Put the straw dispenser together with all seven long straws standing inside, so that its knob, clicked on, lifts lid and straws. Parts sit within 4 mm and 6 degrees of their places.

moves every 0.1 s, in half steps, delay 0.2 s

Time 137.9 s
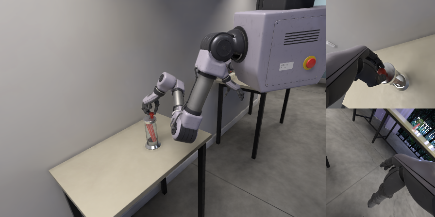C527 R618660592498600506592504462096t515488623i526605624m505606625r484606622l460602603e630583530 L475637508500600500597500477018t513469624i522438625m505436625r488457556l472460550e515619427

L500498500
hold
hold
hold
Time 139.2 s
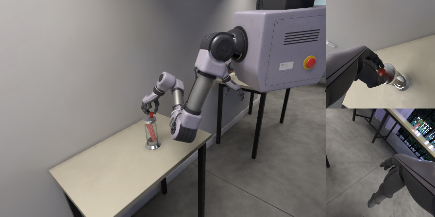C527 R618660592498600506592504462096t515488623i526605624m505606625r484606622l460602603e630583530 L475636508500600500597500477023t513472623i522435625m505433625r488457556l472460550e514619427

Lt501502500i500498500m500499500r500501505l500501504
Lt501500501r500501506l500501505
Lm500503501
Lr500501504l500501504
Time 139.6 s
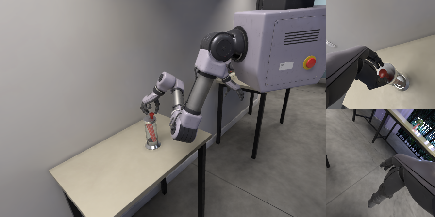C527 R618660592498600506592504462096t515488623i526605624m505606625r484606622l460602603e630583530 L475636508500600500597500477034t514478624i523429625m505428625r488459561l473461555e514619427

L500494500l500501502
L500486500t500498500i500501500m500502500
L500482500t500494500i500505500m500505500
L500484500t500491500i499508500m500508500
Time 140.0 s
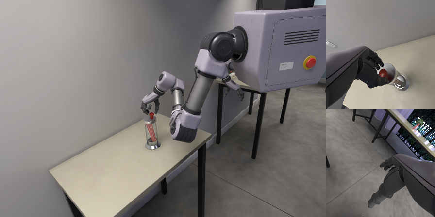C527 R618660592498600506592504462096t515488623i526605624m505606625r484606622l460602603e630583530 L475636508500600500597500477032t515477625i523430625m505430626r489460566l473462559e514619427

Lt500489500i499510500m500510500
Lt500495500i500505500m500506500
L500500500t500495500i500505500m500506500
Lt501496499m500503499
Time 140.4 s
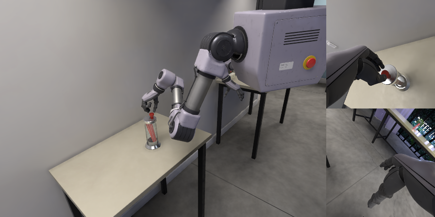C527 R618660592498600506592504462096t515488623i526605624m505606625r484606622l460602603e630583530 L475633508500600500597500477014t515468625i522439625m505439626r489460566l473462559e512618428

Lt502484494i499508497m500508496r500500498l500500498
Lt500498500i500502500m500501500r500499500l500500501
Lt500493498i500504499m500504499r500500499l500500499
Lt501488496i499506498m500506498r500499498l500499498
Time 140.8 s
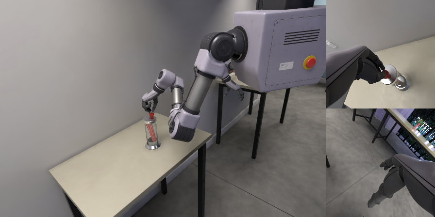C527 R618660592498600506592504462096t515488623i526605624m505606625r484606622l460602603e630583530 L475633508500600500597500477000t516457622i521445624m505446623r489460565l473462558e512618428

Lt500503501i500499500m500499500r500500501l500500501
Lt500507502i500497501m500496501l500500501
Li500498501m500495502
hold
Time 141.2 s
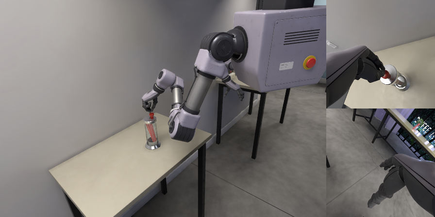C527 R618660592498600506592504462096t515488623i526605624m505606625r484606622l460602603e630583530 L475633508500600500597500477000t515457623i521445624m505447624r489460565l473462558e512618428

hold
L500504500
L500510500
L503514500
L506516499
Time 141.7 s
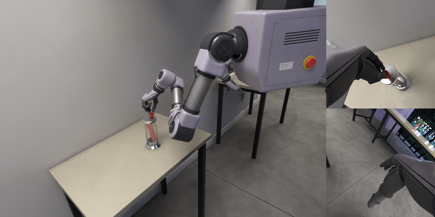C527 R618660592498600506592504462096t515488623i526605624m505606625r484606622l460602603e630583530 L475633508500600500597500477005t515463624i521443625m505443625r489460566l473462559e513618428

L507522497
L510532497
L511538495t500499500
L512542494m500495504
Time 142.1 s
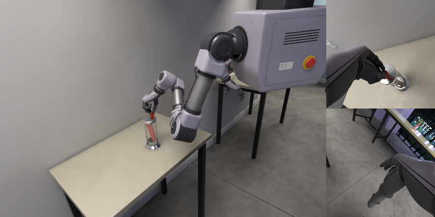C527 R618660592498600506592504462096t515488623i526605624m505606625r484606622l460602603e630583530 L475635508499600501597501476005t515464624i521443625m505446623r489460566l473462559e515619427

Lm500492505
Lt501493498i500504499m500494504r500500499l500500499
Lt502488497i499507498m500497503r500500497l500500497
Lt503484495i499509497m500499502
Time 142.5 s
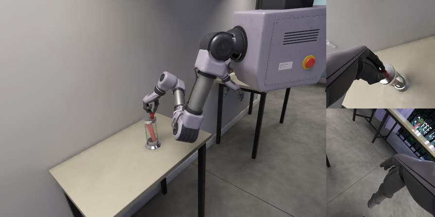C527 R617660592497600506592505462096t515488623i526605624m505606625r484606622l460602603e630583530 L476636508499600501597502476003t514464624i521442625m505450620r489460566l473462559e517620427

Lt503483494i499510496r500500497
Lt503485494r500500497l500500498
Lt504488496i499509497m500497503l500500498
L506532492t504488496r500500497l500500498
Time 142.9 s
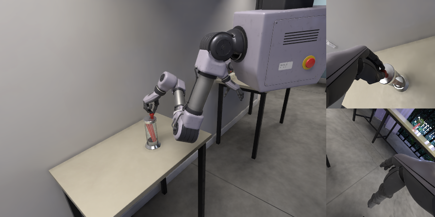C527 R618660592497600506592505462096t515488623i526605624m505606625r484606622l460602603e630583530 L476636508499600501597502476000t512462623i521441626m505451620r489460563l473462556e517620427

L503524492t504486496i499510497m500497503r500500497l500499498
L500512493t504486495l500499498
L496498495r500499498l500500498
L495488497t504491497i499507498m500495503l500500499
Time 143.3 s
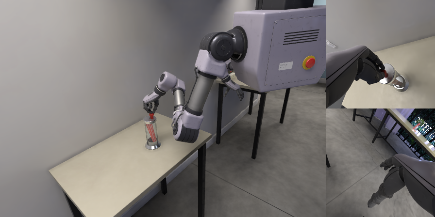C527 R618660592498600506592504462096t515488623i526605624m505606625r484606622l460602603e630583530 L476636508499600501597501476000t512461623i522441626m505451620r489460560l473462554e516620427

L496482499t503504500i500497499m500487503r500500503l500501503
L497486500t500521503i502484501m500481503r500502506l500501505
Lt500523503i502483501m500482502r500501508
Li501488501l500500504
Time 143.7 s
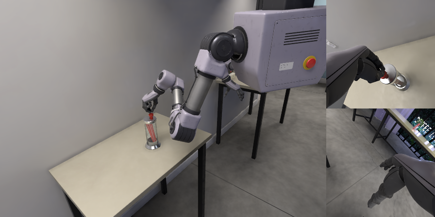C527 R618660592498600506592504462096t515488623i526605624m505606625r484606622l460602603e630583530 L475634508500600500597500477000t515456622i521445624m505445623r488459558l473462553e513618428

Lt500508500m500495500l500500503
Li500498500
hold
hold
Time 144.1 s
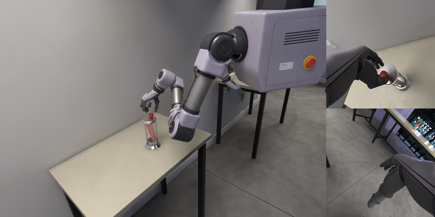C527 R618660592498600506592504462096t515488623i526605624m505606625r484606622l460602603e630583530 L475633508500600500597500477036t515478624i523428626m505427625r489460566l473463559e512618428

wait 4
L500504500
L500510500
L500516500
L500520500t500498500i500502500m500502500
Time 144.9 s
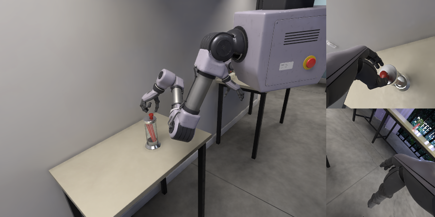C527 R618660592498600506592504462096t515488623i526605624m505606625r484606622l460602603e630583530 L475633508500600500597500477038t515480624i523427625m505427625r489460566l473463560e513618428

L500518500t500495500i500505500m500505500
L500512500
L500506500t500496500i500505500m500505500
Lt500496500i499505500m500505500
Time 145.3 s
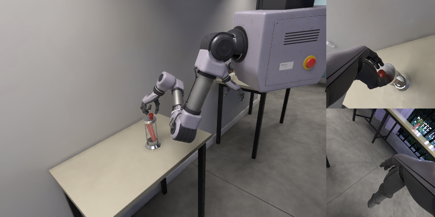C527 R618660592498600506592504462096t515488623i526605624m505606625r484606622l460602603e630583530 L475637508500600500597500476035t515478624i523429625m505428625r489460566l473463560e514619427

Li500505500m500505500
Lt500496500i499505500m500505500
Lt500496500i499506500m500505500
Lt500501500i499506500m500500499
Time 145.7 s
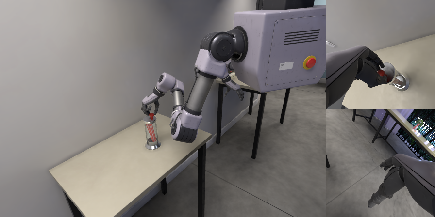C527 R618660592498600506592504462096t515488623i526605624m505606625r484606622l460602603e630583530 L475637508500600500597500477023t515473624i522435626m505435625r489460566l473463560e514619427

Li499506500
Li499506500
Li499506500
Lt500498500i500504500
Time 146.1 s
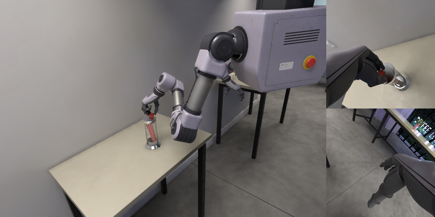C527 R618660592498600506592504462096t515488623i526605624m505606625r484606622l460602603e630583530 L475637508500600500597500477020t515473625i521442626m505436625r489460566l473463560e514619427

Lt501485497i499507497m500505499r500500498l500500499
Lt502478494i499509495m500509497r500500497l500500497
hold
Lt502481493i500506497m500512495r500500497
